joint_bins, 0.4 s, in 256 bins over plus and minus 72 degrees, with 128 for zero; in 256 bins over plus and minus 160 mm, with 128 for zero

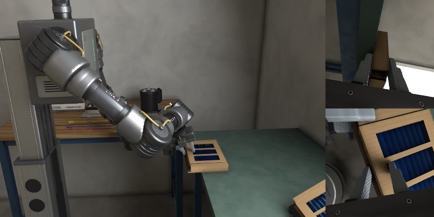R joints 46 13 -70 90 -54 -50 46, 511 23 33, 36 35 -87, 93 -17 32, 33. L joints 8 17 -63 76 48 7 -62, 529 122 14, 97 -24 1, -1 -1 100, 29. Torso joints 843. Base. Camera 339 -1095 602, 5 95 -31, 100 -6 -2

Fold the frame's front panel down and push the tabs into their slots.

125 135 128 136 139 129 122 89 128 128 128 128 128 128 128 116 128 128 128 128
